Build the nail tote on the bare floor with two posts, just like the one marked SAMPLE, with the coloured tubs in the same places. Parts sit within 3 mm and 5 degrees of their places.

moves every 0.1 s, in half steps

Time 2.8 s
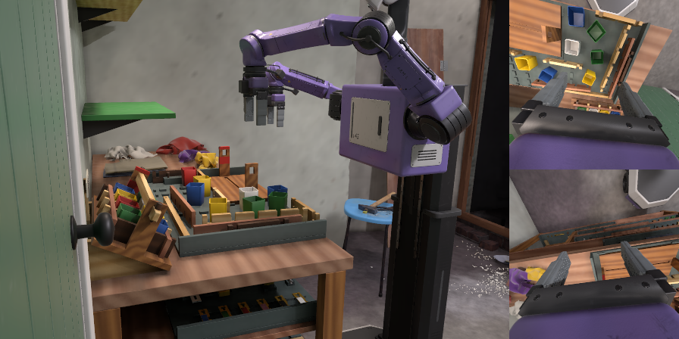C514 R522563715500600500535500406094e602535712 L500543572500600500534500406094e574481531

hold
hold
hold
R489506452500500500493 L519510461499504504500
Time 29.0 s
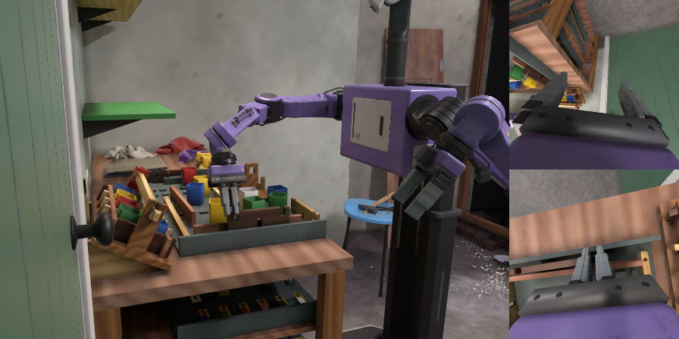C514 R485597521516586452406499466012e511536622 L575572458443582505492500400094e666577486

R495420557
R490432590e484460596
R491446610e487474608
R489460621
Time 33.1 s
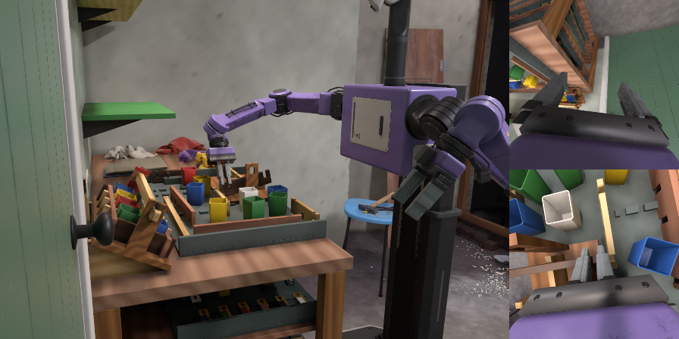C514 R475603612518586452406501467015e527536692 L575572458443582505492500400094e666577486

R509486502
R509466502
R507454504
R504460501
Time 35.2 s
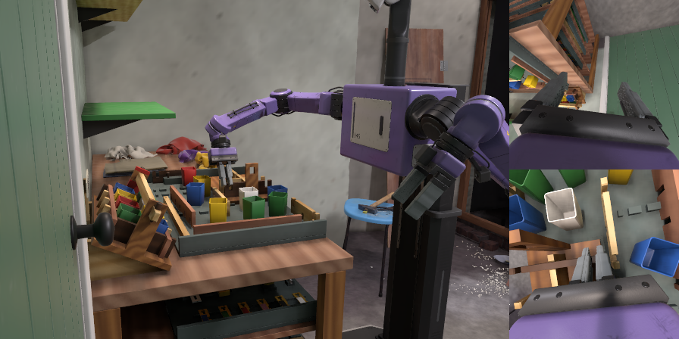C514 R477604612517586452406499465012e527536693 L575572458443582505492500400094e666577486

hold
hold
hold
R500500500500500500515
hold
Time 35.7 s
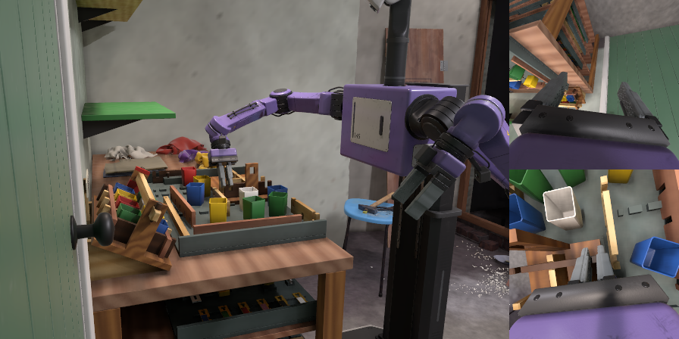C514 R476604612517586452406499465026e527536693 L575572458443582505492500400094e666577486

R504502501500500500491
R506502502
hold
hold
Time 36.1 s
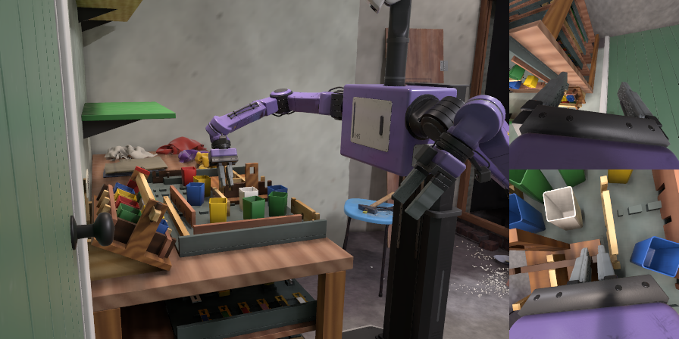C514 R477604612517586452406499465017e527536693 L576571458443582505492500400094e666577486

hold
hold
hold
hold
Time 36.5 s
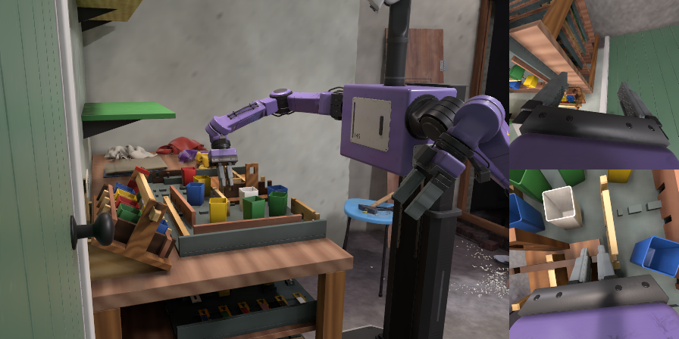C514 R477604612517586452406499465017e527536693 L575572458443582505492500400094e666577486

R500480500
R499462499503500500500
R494450492512500505500
R491454484523500507500e482484481
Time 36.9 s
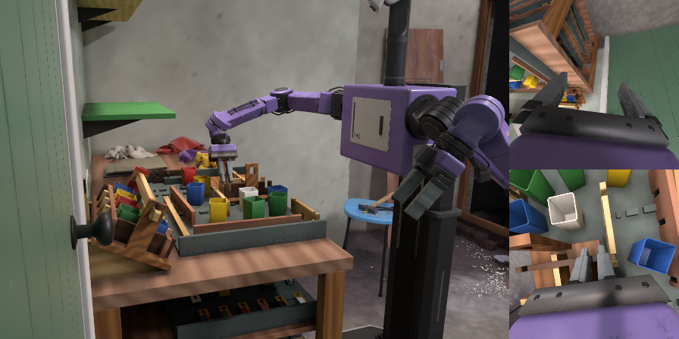C514 R476599612516587454406499466017e527534693 L575572458443582505492500400094e666577486

R487470475532500512500
R484488473535502512507
R483504474536502513500
R482508476536500513500
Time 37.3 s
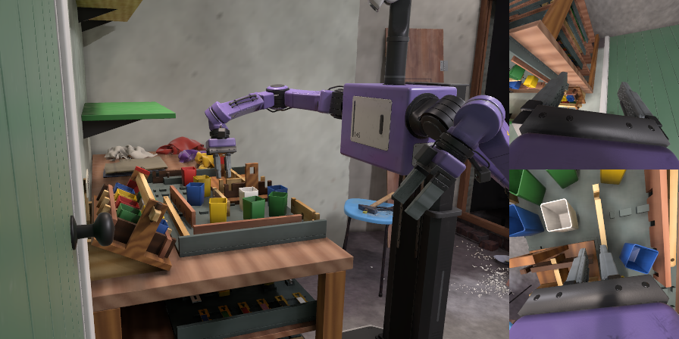C514 R474596607510596472406500466024e522531686 L575572458443582505492500400094e666577487

R484510475536500513500
R484512475536500513500
R487530478530500511500
R491548484523500507500
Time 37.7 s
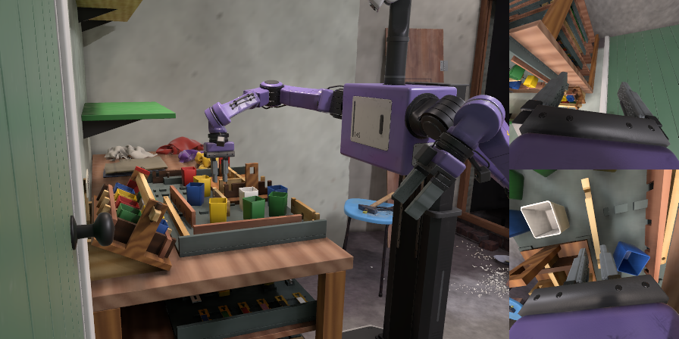C514 R471598603502600494406500466024e515527675 L575572458443582505492500400094e666577487

R494546492513500503500
R497526497506500502500
hold
hold
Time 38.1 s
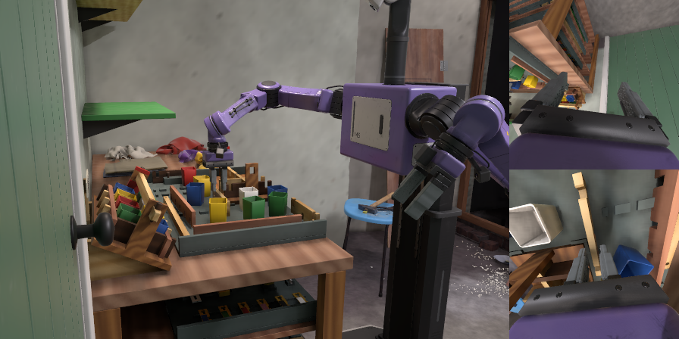C514 R470604602501600500406501466024e513528670 L575572458443582505492500400094e666577487

hold
hold
hold
R500514500
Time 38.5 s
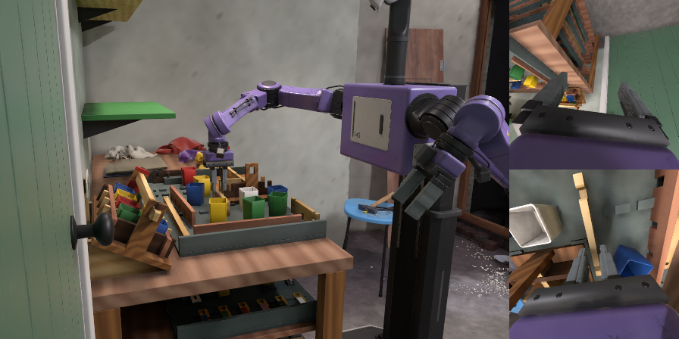C514 R470604602500600500406500466024e513528671 L575572458443582505492500400094e666577487

R501530501e499518499
R501542501500502503500e497524497
R501540501
R500526500
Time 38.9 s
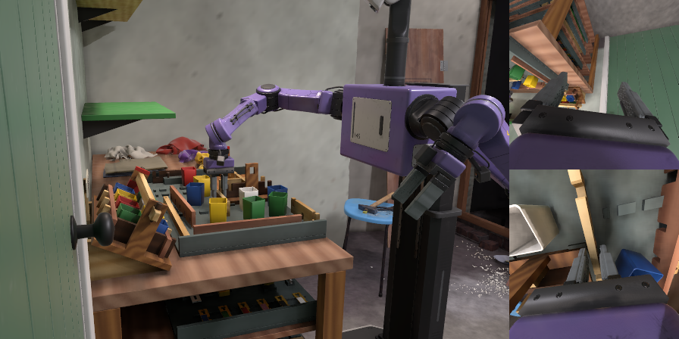C514 R470611602499600500406499467024e513531670 L575572458443582505492500400094e666577486

hold
R501504501
hold
R500500500500500500482
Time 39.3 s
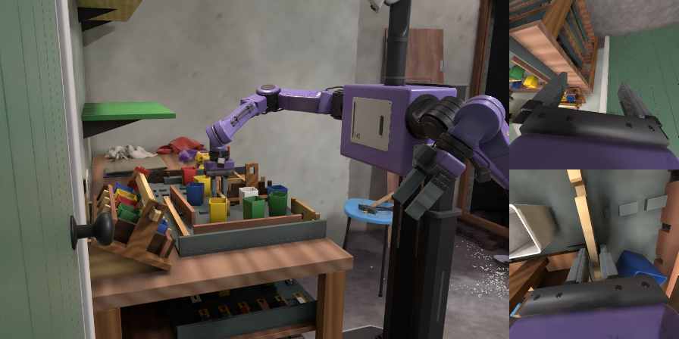C514 R470612602499600500406499467024e513531670 L575572458443582505492500400094e666577486

hold
hold
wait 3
R500496500
R501484501500498500500
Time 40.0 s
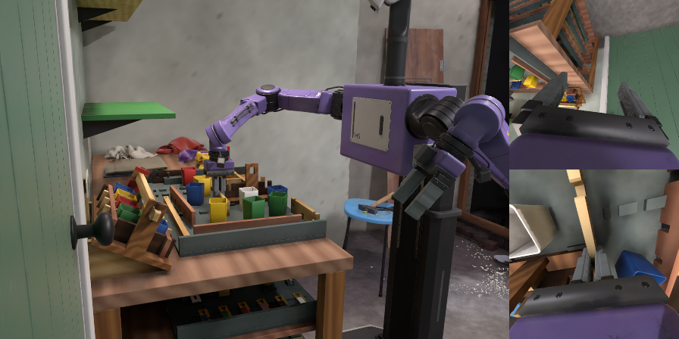C514 R470612602499600500406499467011e513531670 L575572458443582505492500400094e666577486

R502446504500496500500
R502406510500490500500e513466522
R503378521500482500500e517460529
R505376531501472499500e522466536
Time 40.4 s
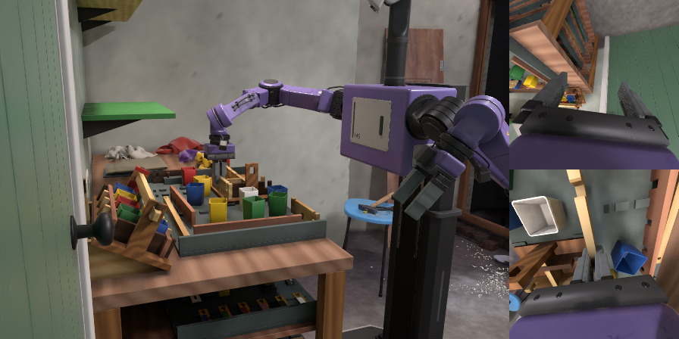C514 R471595604499600500408499460011e515526674 L575572458443582505492500400094e666577486

R505386542501464499500
R506400548501458499500
R506414551501454499500
R507422549501454499500
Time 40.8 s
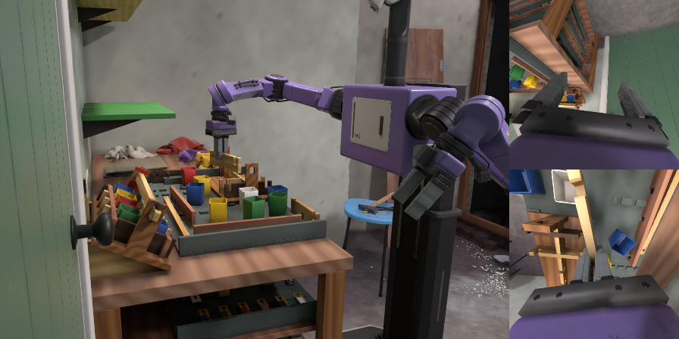C514 R472578613499600499422499437011e520521681 L575572458443582505492500400094e666577486

R507436549501454499500
R509450550501454499500
R507470552501454499500e522510533
R507486552501454499500e522516533
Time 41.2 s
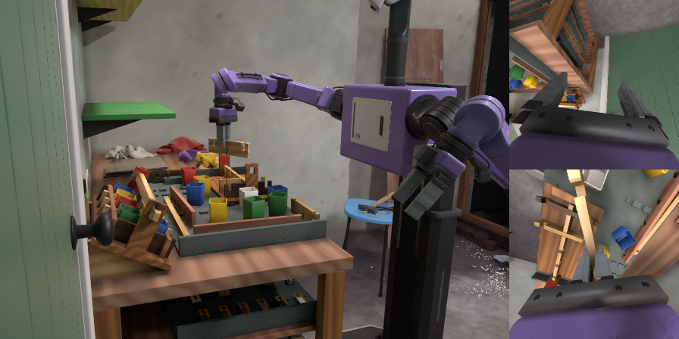C514 R473570621499600500443499418011e524520687 L575572458443582505492500400094e666577486

R506498551501454499500e522522533
R506502551500454500500
R507508549500454500500
R509514550500454500500
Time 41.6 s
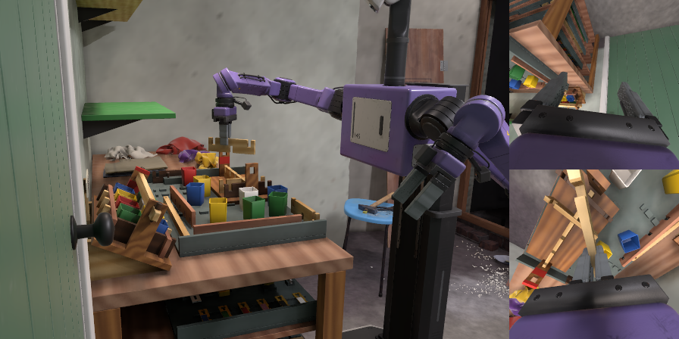C514 R474570630499600499469499405011e529524693 L575572458443582505492500400094e666577486

R509526550501454499500
R506534551501454499500
R507540549500454500500
R507540549500454500500
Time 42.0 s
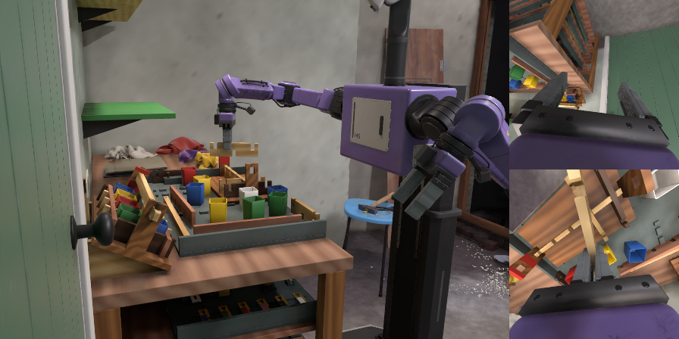C514 R475576640500600499497499400011e534528699 L575572458443582505492500400094e666577486

R507540549501454501500
R507542549501456501500
R507552549500456500500
R507558544501460499500
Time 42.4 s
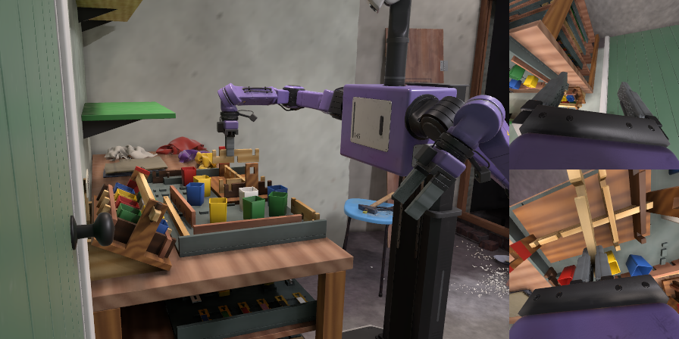C514 R477585648500600500525500403011e540532703 L575572458443582505492500400094e666577486

R505544531501472499500
R502522515
R500506503500496500500
hold
